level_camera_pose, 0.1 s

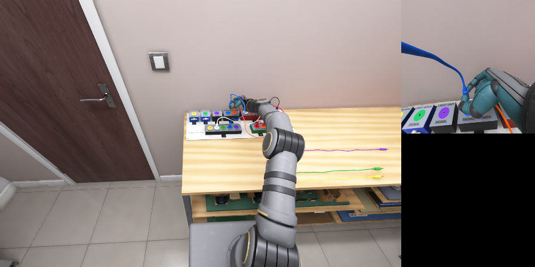R 159 542 723, -77 59 26, 32 0 95, 3, tips 15 26 91, 16 46 92, 6 38 53. Base. Camera 646, 0 73 68, 100 0 0
R540635431423559526532500595003t500500500i500500500m500500500 B500500500

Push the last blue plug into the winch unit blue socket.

R539641432423558527532499595000t500504498i501495497
